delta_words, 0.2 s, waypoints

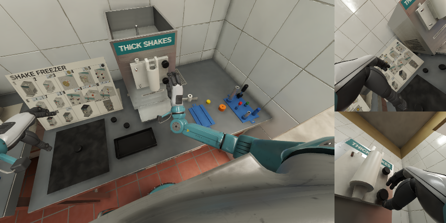R 7 398 460, -35 0 94, 32 -94 12, 38, tips 8 19 124, 24 72 125, 7 71 125. L -393 375 184, -6 95 30, 18 31 -93, 96, tips 15 12 123, 21 -106 124, 4 -106 125. Base. Camera 1344, 0 82 57, 100 0 0

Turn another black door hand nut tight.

R left 12 up 5 near 4 tipaway 0 open 3t509498500i500500500 L right 0 B500500500
